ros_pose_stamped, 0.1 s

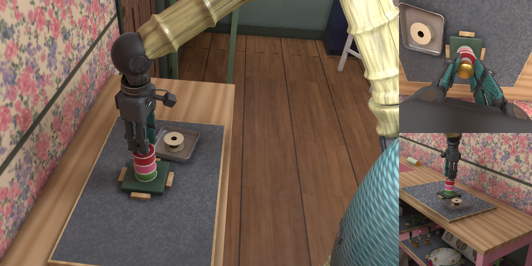R 701 -1 157, 0 2 -100, -1 100 2, 31. Camera 380 549 730, 23 -72 -66, -95 -32 2
pose: {position: {x: 0.7005, y: -0.0008, z: 0.1566}, orientation: {x: 0.003, y: -1.000, z: -0.008, w: 0.000}}
gripper: {position: 0.0311}

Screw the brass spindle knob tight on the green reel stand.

pose: {position: {x: 0.7005, y: -0.0003, z: 0.1566}, orientation: {x: -0.222, y: -0.975, z: -0.003, w: 0.002}}
gripper: {position: 0.0235}
